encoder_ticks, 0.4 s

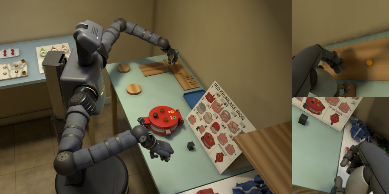R joints 114 93 -103 121 83 -65 19, 450 -397 183, 0 1 -100, 98 18 0, 12, tips 18 28 107, 17 66 108, 7 43 74, -10 40 66, -21 39 59. L joints 109 75 -121 98 56 -69 83, 534 519 85, -1 -1 -100, -63 -77 1, 26, tips 15 -26 124, 24 -67 126, 6 -67 125, -10 -40 66, -22 -39 60. Torso joints 684. Base. Camera 373 -1249 1295, 0 75 -66, 100 4 4
3345,3112,878,3419,2997,1310,2265,12,18,28,107,17,66,108,7,43,74,-10,40,66,-21,39,59,3289,2904,676,3164,2684,1260,2992,26,15,-26,124,24,-67,126,6,-67,125,-10,-40,66,-22,-39,60,684,0,0,2048

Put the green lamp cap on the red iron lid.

3345,3111,878,3419,2996,1310,2265,12,18,27,107,18,67,108,7,43,73,-10,40,66,-21,38,59,3259,2892,665,2948,2754,1396,2832,26,15,-26,124,24,-67,125,6,-67,125,-10,-40,66,-21,-39,59,684,0,0,2048
